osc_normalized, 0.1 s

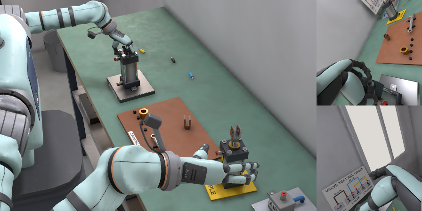R 410 -418 491, 72 57 -39, 63 -77 4, 81, tips 13 -10 103, 18 89 104, 3 90 105. L 369 487 164, 0 -1 -100, -90 43 -1, 8, tips 11 -25 90, 20 -52 91, 6 -38 58. Base. Camera 161 -938 1066, 18 76 -62, 97 -25 -3

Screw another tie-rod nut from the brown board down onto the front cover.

[0.000, 0.000, 0.000, 0.000, 0.000, 0.000, -1.00, 0.000, 0.000, 0.000, 0.000, 0.000, 0.000, 0.000, 0.000, 0.000, 0.000, 0.000, 0.000, 0.000, 0.000, 0.000, 0.82, -0.001, -0.011, -0.003, 0.001, 0.014, -0.003, 0.000, 0.000, 0.000, 0.000, 0.000, 0.000]
